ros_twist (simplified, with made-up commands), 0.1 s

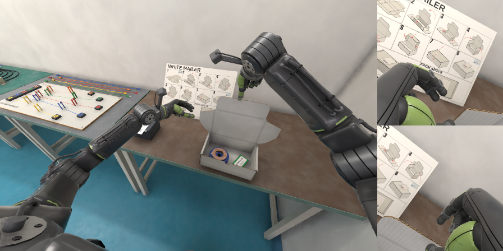R 611 -8 1162, 21 -1 -98, 98 -4 21, 19, tips 15 23 124, 15 71 125, 6 43 74, -10 40 66, -22 39 59. L 616 181 1026, 33 -82 -46, -93 -38 1, 36, tips 15 -21 124, 23 -72 125, 6 -72 125, -10 -40 66, -21 -39 60. Base. Head 18 42. Camera 104 28 1427, 71 23 -67, 31 -95 0

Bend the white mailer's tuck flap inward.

right_twist: {linear: {x: 0.001, y: -0.008, z: -0.001}, angular: {x: 0.00, y: 0.00, z: 0.00}}
right_gripper: {position: 0.019}
right_thumb: {thumb_x: 0.000, thumb_y: 0.000, thumb_z: 0.000}
right_index: {index_x: 0.000, index_y: 0.000, index_z: 0.000}
right_middle: {middle_x: 0.000, middle_y: 0.000, middle_z: 0.000}
right_ring: {ring_x: 0.000, ring_y: 0.000, ring_z: 0.000}
right_little: {little_x: 0.000, little_y: 0.000, little_z: 0.000}
left_twist: {linear: {x: -0.001, y: -0.010, z: -0.005}, angular: {x: 0.00, y: 0.00, z: 0.00}}
left_gripper: {position: 0.036}
left_thumb: {thumb_x: 0.000, thumb_y: 0.000, thumb_z: 0.000}
left_index: {index_x: 0.000, index_y: 0.000, index_z: 0.000}
left_middle: {middle_x: 0.000, middle_y: 0.000, middle_z: 0.000}
left_ring: {ring_x: 0.000, ring_y: 0.000, ring_z: 0.000}
left_little: {little_x: 0.000, little_y: 0.000, little_z: 0.000}
cmd_vel: {linear: {x: 0.000, y: 0.000}, angular: {z: 0.00}}
head: {pan: 0.00, tilt: 0.00}
